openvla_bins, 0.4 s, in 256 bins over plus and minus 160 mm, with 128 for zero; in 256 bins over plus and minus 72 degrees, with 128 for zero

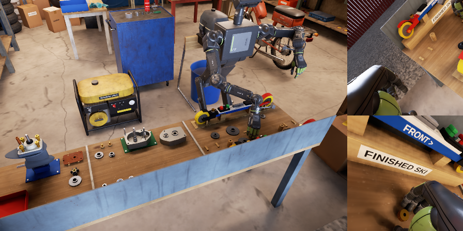R 515 118 1556, -2 77 64, -16 63 -76, 36, tips 15 21 124, 21 72 125, 4 72 126, -13 72 121, -27 74 109. L 863 -292 1734, -2 78 63, -11 -63 77, 23, tips 15 -21 125, 15 -73 126, 6 -43 74, -10 -40 66, -21 -39 59. Base. Camera 1089, 1 -77 -64

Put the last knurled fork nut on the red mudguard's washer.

128 128 128 128 128 128 59 129 133 128 128 122 128 128 120 128 128 121 128 129 121 128 128 128 128 128 128 128 60 128 128 128 128 128 128 128 128 128 128 128 128 128 128 128 128 128 128
